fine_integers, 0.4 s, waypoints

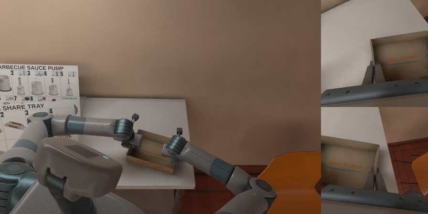R 594 -93 20, 35 2 -94, 7 -100 1, 7. L 579 133 31, 34 3 -94, 7 -100 0, 6. Camera -116 -219 1165, 64 21 -74, 36 -93 5
59404,-9279,1975,-30834,-1097,-5527,661,57910,13346,3094,-30750,-1069,-5488,562

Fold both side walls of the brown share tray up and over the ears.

59579,-9234,1594,-30805,-1169,-5469,740,57985,13316,1625,-30804,-1137,-5391,2062
